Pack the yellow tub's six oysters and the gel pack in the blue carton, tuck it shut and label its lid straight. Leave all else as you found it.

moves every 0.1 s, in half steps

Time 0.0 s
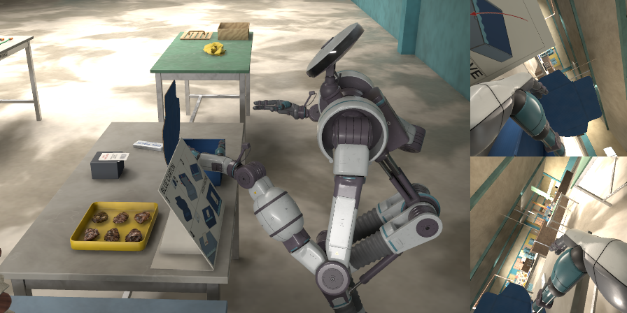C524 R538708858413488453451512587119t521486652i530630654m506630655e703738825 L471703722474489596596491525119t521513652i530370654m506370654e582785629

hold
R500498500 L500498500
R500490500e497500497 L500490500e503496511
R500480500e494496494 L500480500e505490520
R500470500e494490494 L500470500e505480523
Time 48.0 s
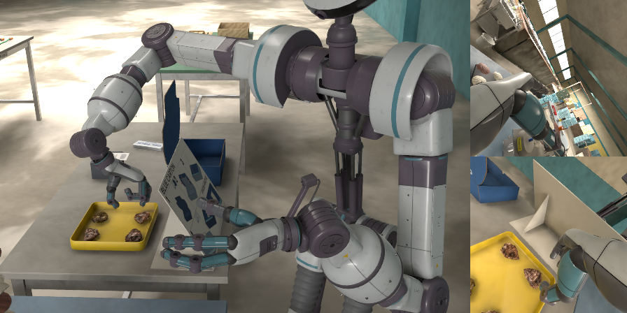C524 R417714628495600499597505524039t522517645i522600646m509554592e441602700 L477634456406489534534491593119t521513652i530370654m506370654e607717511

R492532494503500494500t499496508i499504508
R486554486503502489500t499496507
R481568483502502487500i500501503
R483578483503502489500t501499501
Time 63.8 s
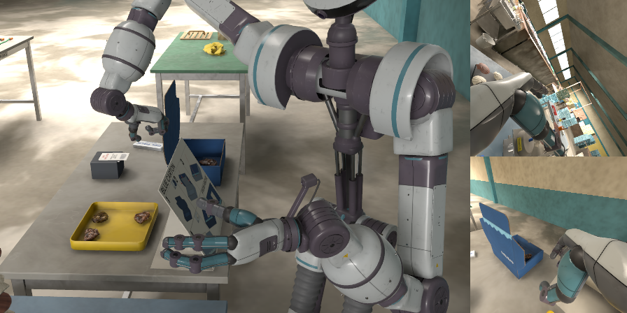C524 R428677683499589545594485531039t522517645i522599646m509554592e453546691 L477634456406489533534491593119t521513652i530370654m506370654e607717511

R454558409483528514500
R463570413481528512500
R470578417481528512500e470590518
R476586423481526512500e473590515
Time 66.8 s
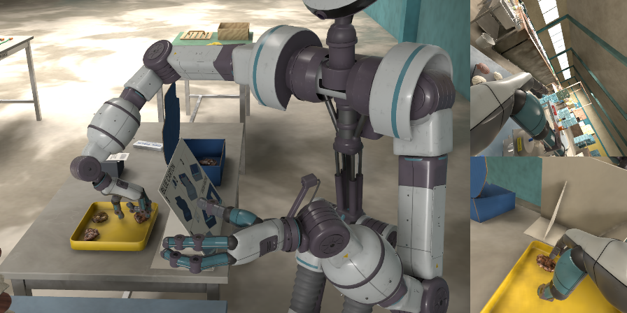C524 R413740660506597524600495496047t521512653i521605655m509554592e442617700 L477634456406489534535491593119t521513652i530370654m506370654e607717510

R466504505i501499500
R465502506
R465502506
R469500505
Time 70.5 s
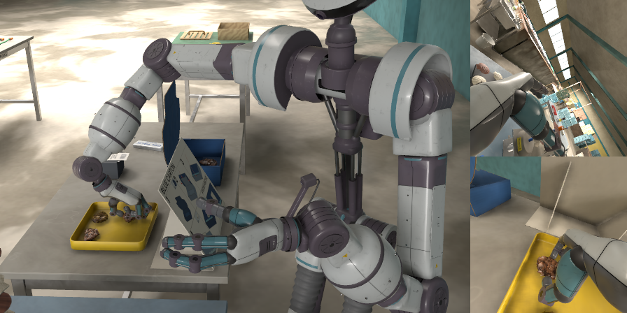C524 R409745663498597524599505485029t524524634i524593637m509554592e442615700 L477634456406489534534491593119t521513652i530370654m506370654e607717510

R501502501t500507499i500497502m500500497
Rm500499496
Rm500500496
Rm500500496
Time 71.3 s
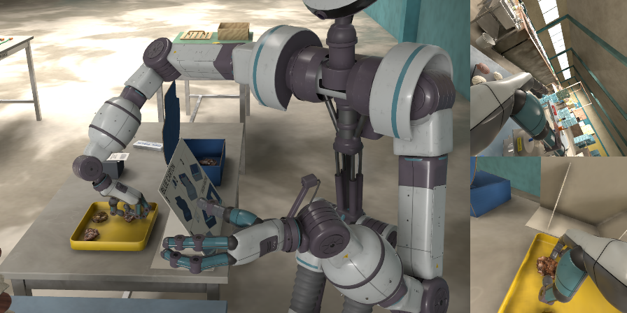C524 R409745663498597525599505485028t524525634i524594639m509554586e442614700 L477634456406489534534491593119t521513652i530370654m506370654e607717510

R501484501
R501468501501498501500i501495499m500500498
R501440499i500495498
R501416499503496503500i501494498m500501497
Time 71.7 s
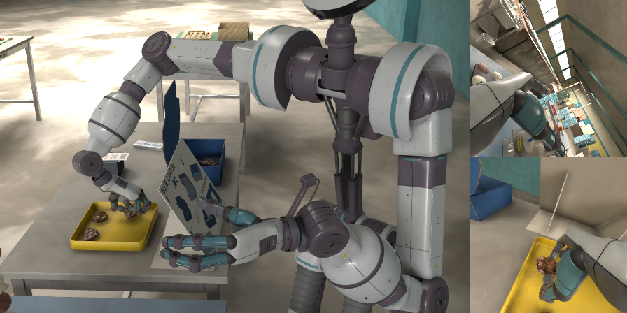C524 R410739663497597525599506486025t524528634i524593639m509554584e442607700 L477634456406489534534491593119t521513652i530370654m506370654e607717510

R504396504504494501500t501504499m500501497
R511388512506494500500t501505499i501494498m500501497
R518386522507494496500m500501497
R525390532509492494500
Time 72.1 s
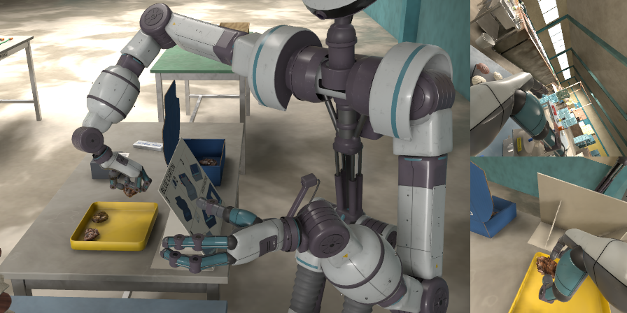C524 R411717665495596529599508491026t524527634i524592638m509556581e442583698 L477634456406489533534491593119t521513652i530370654m506370654e607717510

R530396540509492492500
R533400546510492490500
R537404550512492489500e526398478
R541406554513492487500
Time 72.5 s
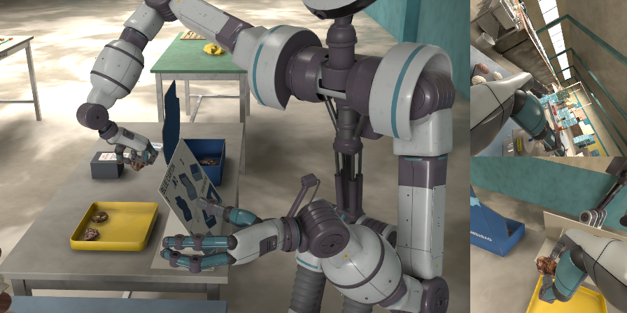C524 R418697674498594535600503498026t524527634i524592638m509556580e447561695 L477634456406489534535491593119t521513652i530370654m506370654e607717510

R544410557514490486500
R547414560514490486500
R551420567512488486500
R554430573512486486500e537426478
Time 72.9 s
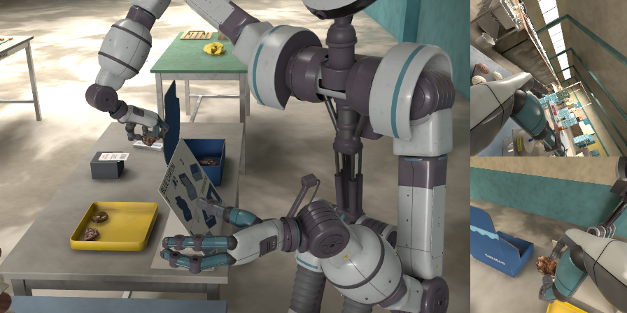C524 R428679687502591542600495505026t524527634i524592638m509556580e455544691 L477634456406489534535491593119t521513652i530370654m506370654e607717510

R561444580513482485500e533434477
R565456582512480483500e529444478
R569472586509476483500e527456482
R571484590507474485500e523464483
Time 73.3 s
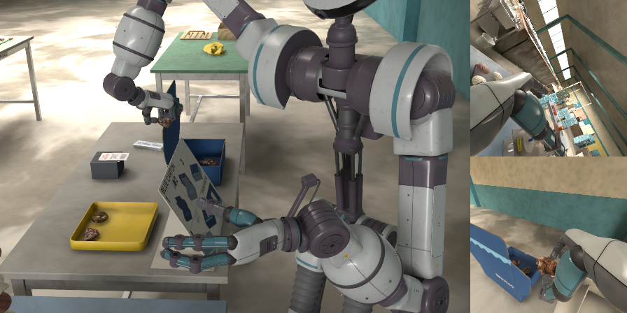C524 R439670701505588548598486516026t524527634i524592638m509556580e462531687 L477634456406489534535491593119t521513652i530370654m506370654e607717510

R572498592507472485500
R571506590506470486500
R571516590505468485500
R571524590503468486500
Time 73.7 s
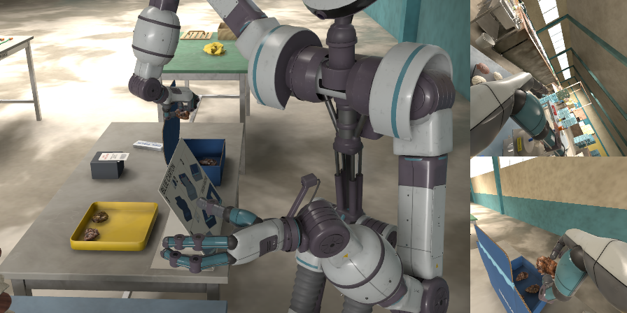C524 R453669720503585552591476535026t524527634i524592638m509556580e465527685 L477634456406489534535491593119t521513652i530370654m506370654e607717510

R571532590503468486500
R571538588500466486500
R569544586500466486500
R568546585500466486500
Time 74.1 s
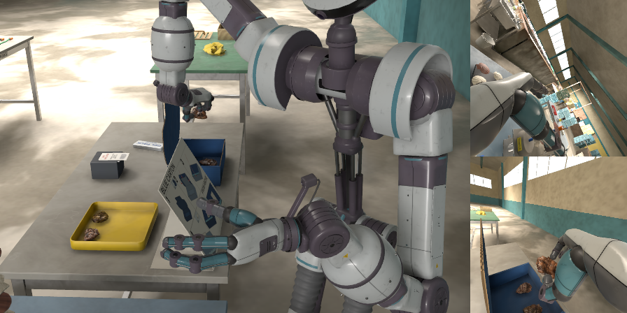C524 R469677740499585552576466556026t524527634i524592638m509556580e461531686 L477634456406489534535491593119t521513652i530370654m506370654e607717510

R565550585500464486500e467558523
R564550586499464487500e473564532
R558552586500462489500e475574541
R551552584500460492500e479582545
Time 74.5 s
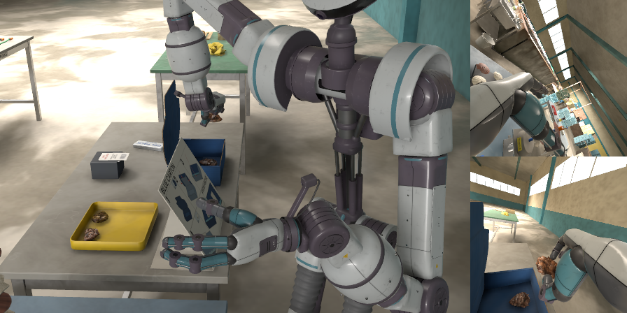C524 R481687757494586551556461573026t524527634i524592638m509556580e455543692 L477634456406489534535491593119t521513652i530370654m506370654e607717510

R542554579500460492500e479588545
R533552574500460494500e484592544
R520550567500460497500
R506550561500458500500
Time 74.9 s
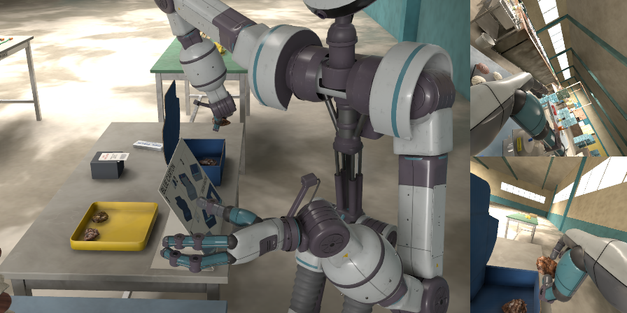C524 R487695771486587548535459584026t524527634i524592638m509556580e452560700 L477634456406489534535492593119t521513652i530370654m506370654e608717511

R489548549499458501500
R474544539497460506500
R457540528497460508500
R442536517497460511500
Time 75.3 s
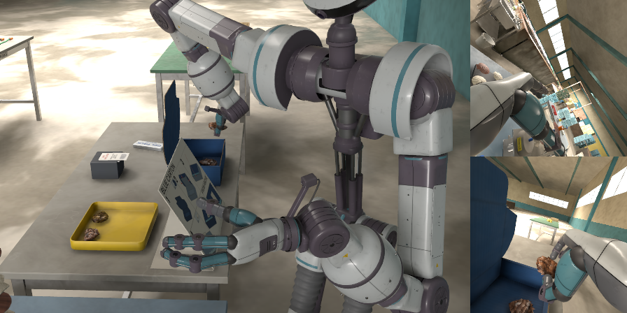C524 R484704780472587540511461591026t524527634i524592638m509556580e450576705 L477634456406489534535491593119t521513652i530370654m506370654e608717511

R428536509497460514500
R418536504495462515500
R414544503493462513500
R411552503491462508500
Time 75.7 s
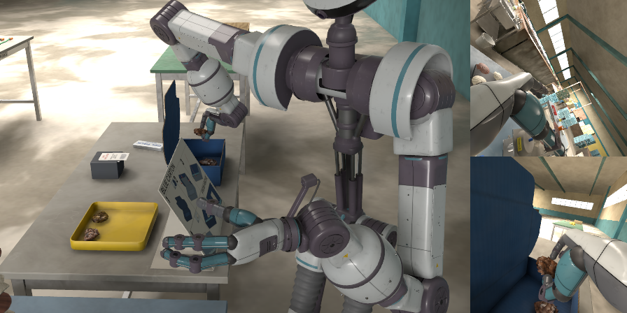C524 R466712782454585526487464593026t524527634i524592638m509556580e449586707 L477634456406489534535491593119t521513652i530370654m506370654e608717511

R418570501490462501500
R428586500489466491500
R452594502489476477500
R473592501491486470500
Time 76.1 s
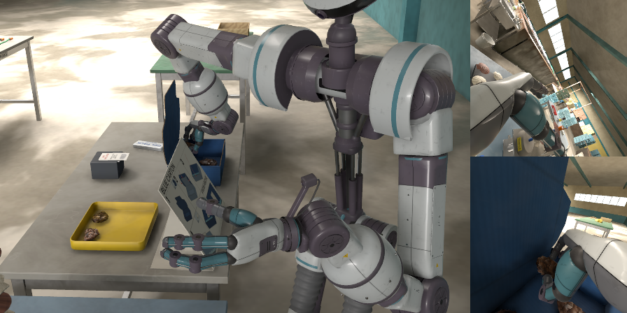C524 R452729782455589508464473590026t524527634i524592638m509556580e449597708 L477634456406489534535491593119t521513652i530370654m506370654e608717511

R489578500495492472500
R496560499495496477500
R499538501497498483500
R499522501499498490500
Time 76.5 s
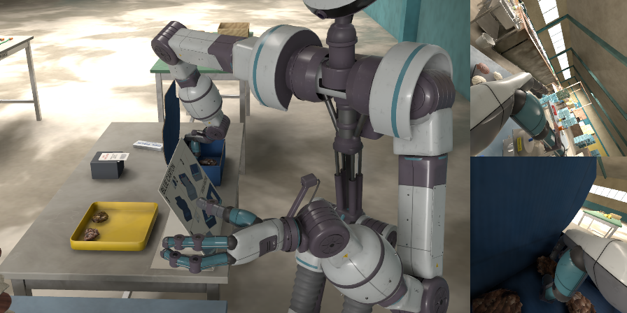C524 R451742782470595503457484589026t524527634i524592638m509556580e449602708 L477634456406489534535491593119t521513652i530370654m506370654e608717511

hold
hold
hold
hold
Rt500504499i501495499m500500499
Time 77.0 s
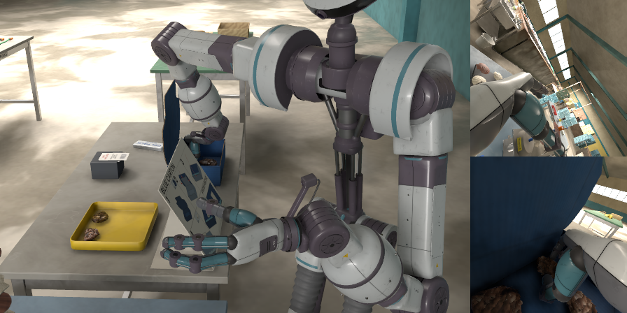C524 R451743781471596503456484589026t524527634i524592638m509556580e449603708 L477634456406489534534491593119t521513652i530370654m506370654e607717511

R500498500t500501500i500498500
R501494499t500499500i500500501m500500501
R503490500500502500500i499501502m500500501
R503482500500506503500t500499500i499501503
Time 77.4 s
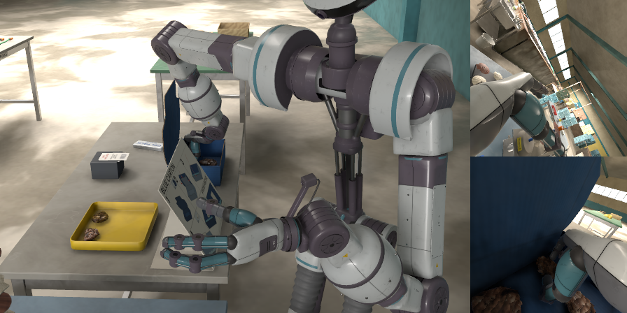C524 R452742781471596503457484589028t524526635i524593640m509556580e449602708 L477634456406489534534491593119t521513652i530370654m506370654e607717511

R503474500501510507500t500498500i499502503
R503458497501516513500t500495504i499504505m500499503
R504444496501524518500t497492510i498507509m500499507e506452500
R504432490502530523500t496494509i499505506m500498509
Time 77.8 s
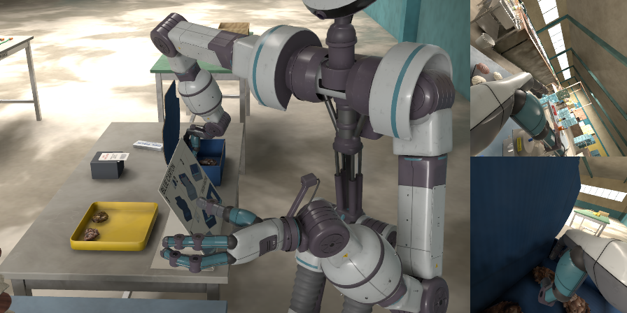C524 R452733781463593509470479593037t523520641i522599648m509555585e449595708 L477635456406489533534491593119t521513652i530370654m506370654e607717510

R507426482504534524500t498497505i500502501m500499508
R509422469505538520500t498499501i500499497m500500506
R512424461505538514500t500499501
R511424451505538511500t501498501i500500499
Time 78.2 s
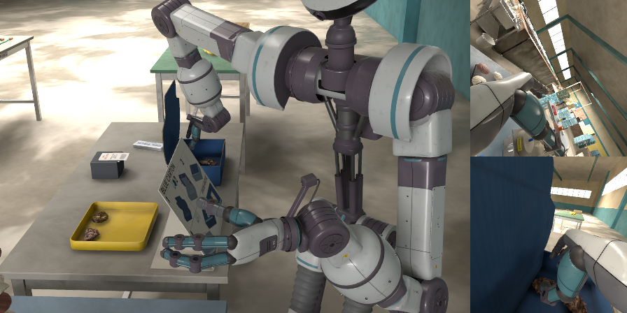C524 R453719776455587521496474596038t521518644i522599647m509554592e451579706 L477634456406489533534491593119t521513652i530370654m506370654e607718510

R511424442507538510500
R512426435508540506500
R513428429508540503500
R513430427507540502500e519418476
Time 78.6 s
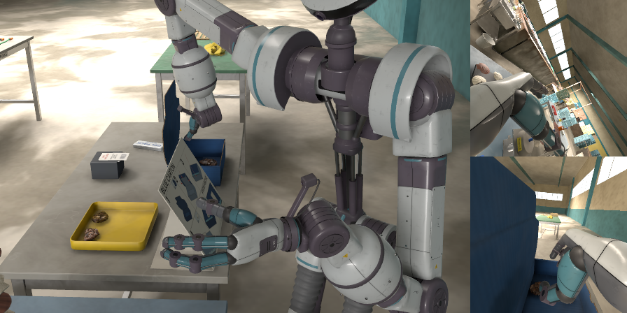C524 R457701763460582540527468591039t522517645i522599646m509555592e453561702 L477634456406489533534491593119t521513652i530370654m506370654e607718510

R513432424507540502500e522424479
R513434421506542500500e522430476
R511436420506542497500e519436473
R504436415504542499500e520442475
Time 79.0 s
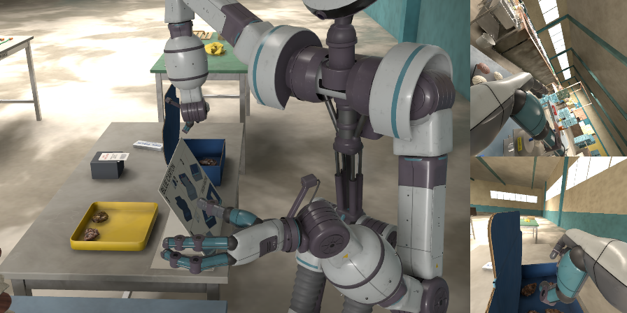C524 R460687747474580554551464578040t522517645i522599646m509555592e458547697 L477635456406489533534491593119t521513652i530370654m506370654e607717511

R497438411503540500500e524446482
R487440406500540500500e527452485
R479446403497542500500e526462492
R466454399494540503500e523474498
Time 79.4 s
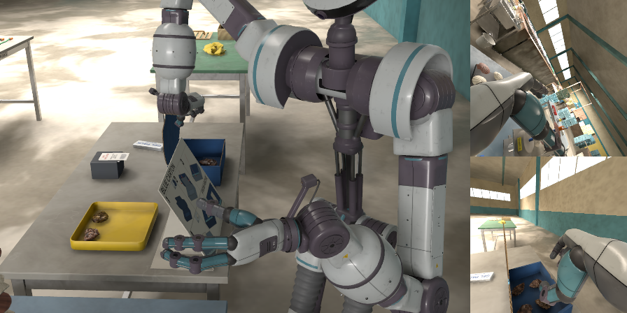C524 R459677731488580559569464563040t522517645i522599646m509555592e463537694 L477635456406489533534491593119t521513652i530370654m506370654e607717511

R454462397491538506500e520488506
R440474400487534507500e511502512
R427484404484530510500e504512516
R420494411483524511500e497524520
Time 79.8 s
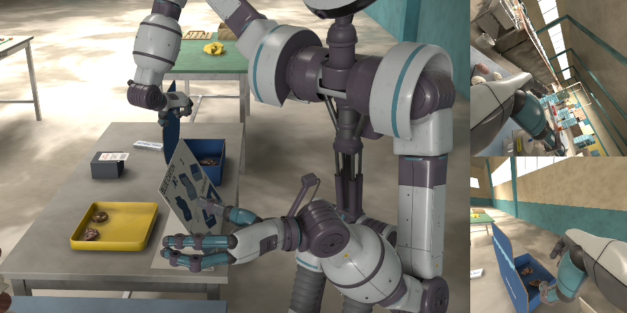C524 R447670708498584554585474545040t522517645i522599646m509555592e466536696 L477634456406489533534492593119t521513652i530370654m506370654e607717511

R415504415480520511500
R412510418479518512500
R409514421480518514500
R411522419481520515500
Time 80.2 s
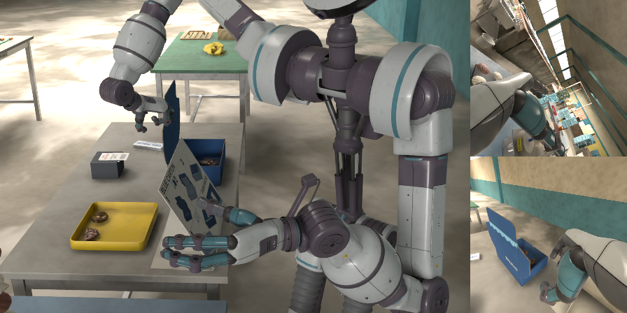C524 R430672691497590543593486535040t522517645i522599646m509555592e463543700 L477634456406489533534491593119t521513652i530370654m506370654e607717511

R411528419481522515500
R414534419481522515500
R415540421483522517500
R419546422483524517500
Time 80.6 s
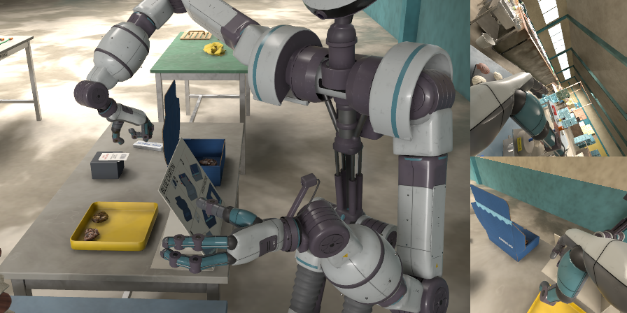C524 R413679674494594533598499521040t522517645i522599646m509555592e456558702 L477634456406489533534491593119t521513652i530370654m506370654e607717511

R421554424484528515500
R423562427486528514500
R428572431487528513500
R432580438488526511500
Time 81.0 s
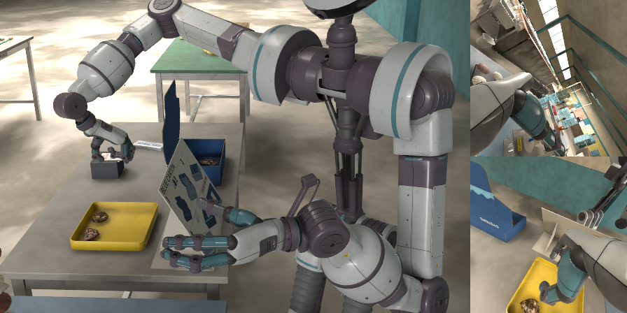C524 R400690661492596527600507503040t522517645i522599646m509555592e447578703 L477634456406489533534491593119t521513652i530370654m506370654e607717511

R437588447490522510500
R450596468494512503500
R465598487499502496500
R482580501502496493500
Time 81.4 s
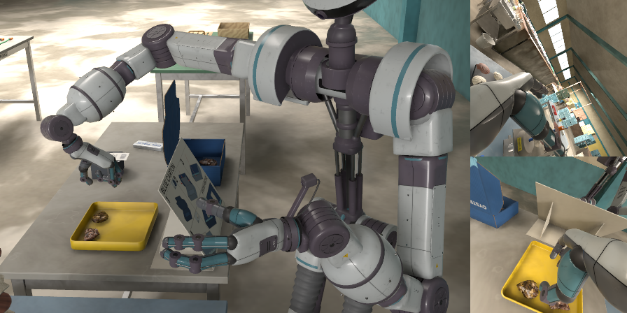C524 R390708654494597523599508493040t522517645i522599646m509555592e441603700 L477634456406489533534491593119t521513652i530370654m506370654e607717510

R491554506503494494500
R497526506
hold
hold
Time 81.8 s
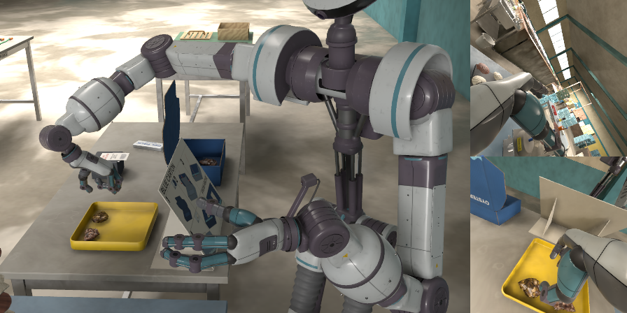C524 R389715655496597524600505496040t522517645i522599646m509555592e440611698 L477634456406489534535491593119t521513652i530370654m506370654e607717510

hold
R499502501
R499508504497500500500t499497505i499503506
R498518507492502500500t500496507i500505508
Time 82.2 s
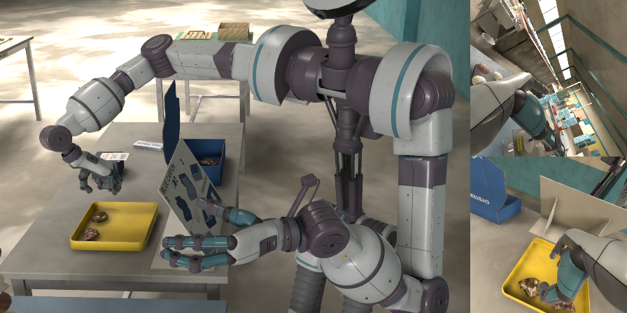C524 R389716655496597523600505496043t521515648i521602650m509555592e440611698 L477634456406489534535491593119t521513652i530370654m506370654e607717511

R500532514484504501500t499497507i500503507
R500548523477506502500i500501503
R500564528473506504500t501499502
R500574528472508502500t503499501
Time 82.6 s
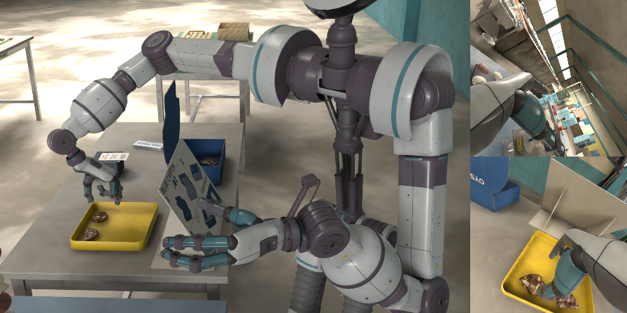C524 R389727659495600508599506491046t522513653i521604655m509555592e441608699 L477634456406489534535491593119t521513652i530370654m506370654e607717510

R500572520477506502500t501499500
R500560508t499499500
R499544501
R500534500t499500500
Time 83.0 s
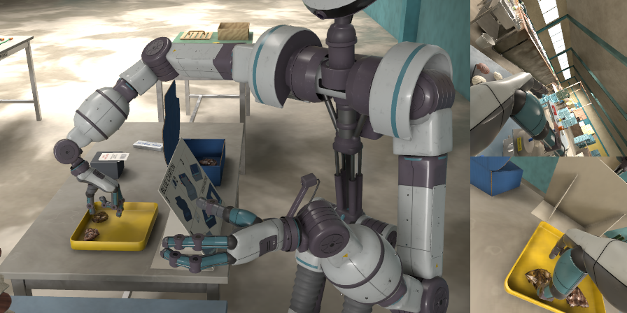C524 R389738660495600500599505488047t522512654i521604655m509555592e441614699 L477634456406489534534491593119t521513652i530370654m506370654e607717510

R501522499
R501510499
hold
hold
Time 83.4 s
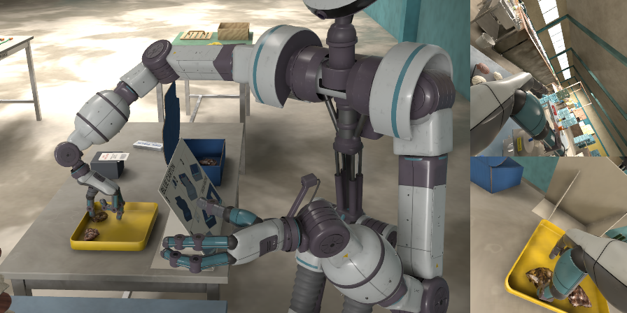C524 R389740660494600501599506488048t522511653i521604655m509555592e441616699 L477634456406489534535491593119t521513652i530370654m506370654e607717511

R513504499
R524506496
R534504495t500503500
R535500494
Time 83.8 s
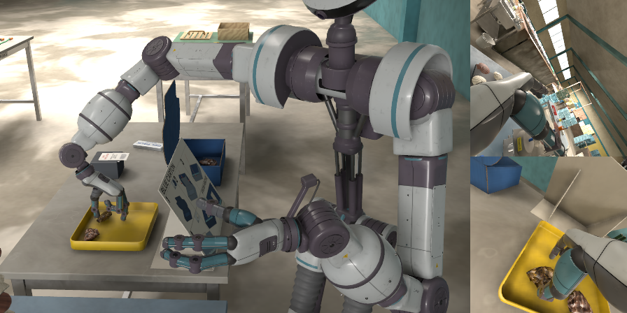C524 R394740659494600501599506488048t521511653i521604655m509555592e441613699 L477634456406489534534491593119t521513652i530370654m506370654e607717511

R535500494
R531498495
R517480497
R504460499
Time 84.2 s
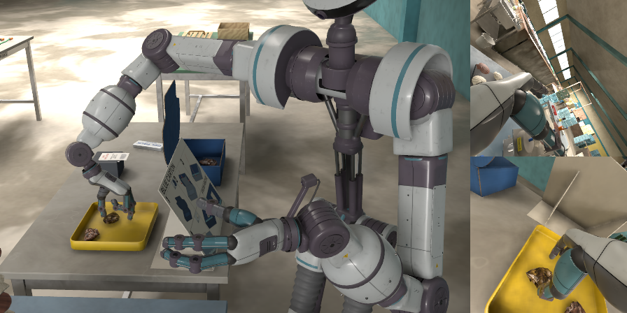C524 R399739659494600501599506488047t521512653i521604655m509555592e442607700 L477634456406489534534491593119t521513652i530370654m506370654e607717511

R484434498
R470422498t500499500
R466432499
R475458500
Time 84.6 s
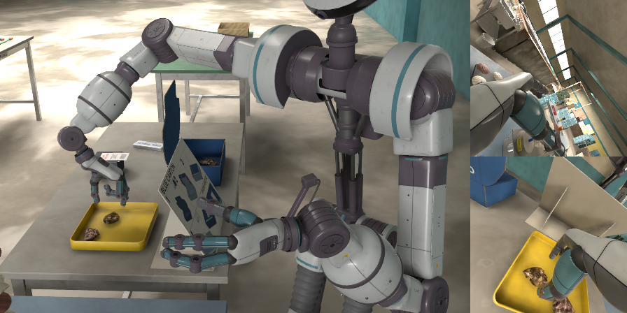C524 R394725658494600501599506488047t522512653i521604655m509555592e442599701 L477634456406489534534491593119t521513652i530370654m506370654e607717511

R484480498
hold
R499500501
hold
hold
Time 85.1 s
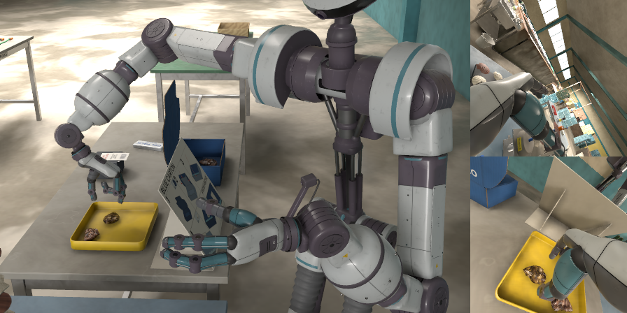C524 R392723658494600501599506488047t522512653i521604655m509555592e442598701 L477634456406489534535491593119t521513652i530370654m506370654e607717511

R500516500
R501532501
R503554500
R503562500
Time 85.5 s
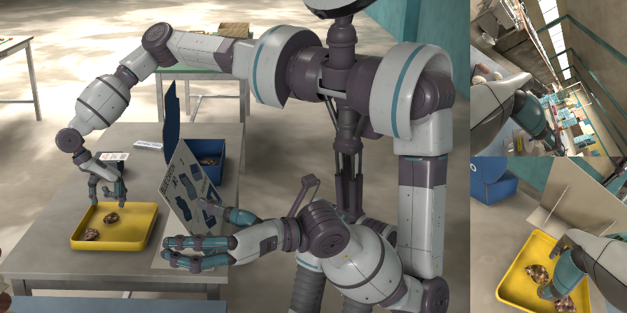C524 R392728658495600501599506488047t522512653i521604655m509555592e442603700 L477634456406489534535491593119t521513652i530370654m506370654e607717510

R501562499
R500550500500500500500
R499538499
R500528500
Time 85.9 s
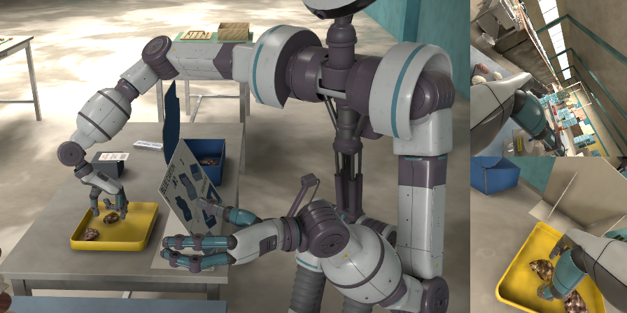C524 R393738658495600500599505488047t522512653i521604655m509555592e441614699 L477634456406489534535491593119t521513652i530370654m506370654e607717510

R500514500
hold
hold
R500512500t500500499i500499498
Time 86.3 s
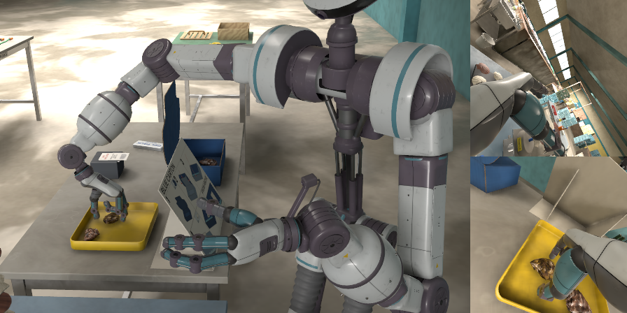C524 R393741658495600501599505488047t522512653i521604655m509555592e441615699 L477634456406489534535491593119t521513652i530370654m506370654e607717511

R500518500t501504494i501496492
R499526501t502509486i502492487
R496530501t502511481i503489483
R496522501t501508485i503489488
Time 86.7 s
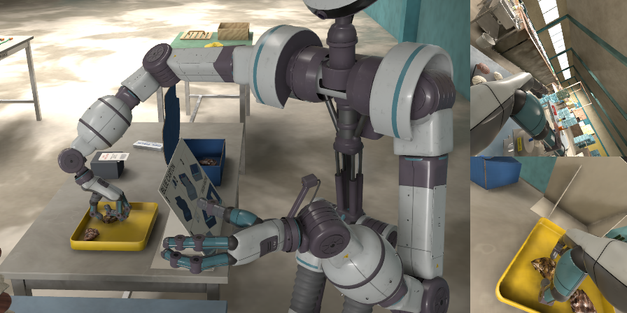C524 R393744658496600501599504488034t524521641i523596641m509555592e441619698 L477634456406489534535491593119t521513652i530370654m506370654e607717511

R497512500t500507492i501494496
Rt500510497i499500504
Rt500512498i499497505m500500497
R501504499t501512498i500494503m500499496
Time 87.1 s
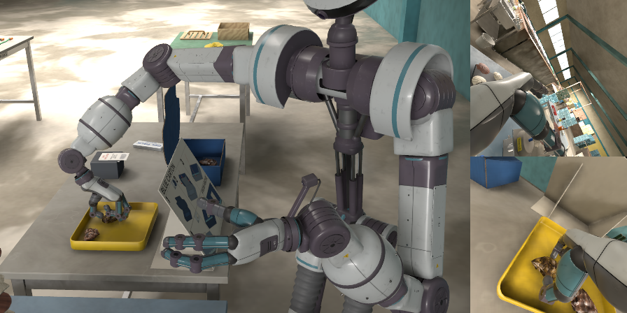C524 R392745659495600501599505488028t523526634i523595640m509555591e441619698 L477634456406489534535491593119t521513652i530370654m506370654e607717511

Rt501510498
R501510499m500500496
Rm500500496
hold
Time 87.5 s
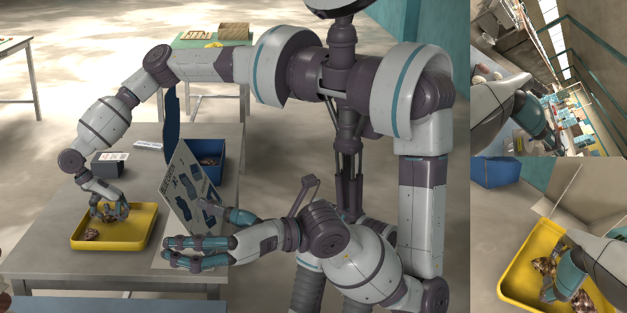C524 R392745658496600501599505488028t524526635i523594640m509554586e441620698 L477634456406489534535491593119t521513652i530370654m506370654e607717511

Rm500500496
hold
R501506499t501510498m500500496
R501502499
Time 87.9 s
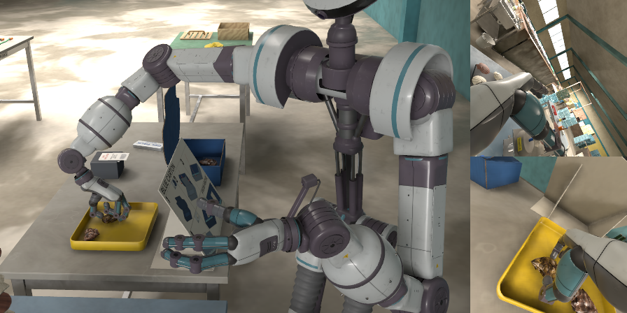C524 R392745658495600501599505488028t524526635i523594640m509554582e441619698 L477634456406489534534491593119t521513652i530370654m506370654e607717511

R501492499501498501500m500501497
R501478499506494503500
R501454499511490506500i501492498
R501426501515484507500
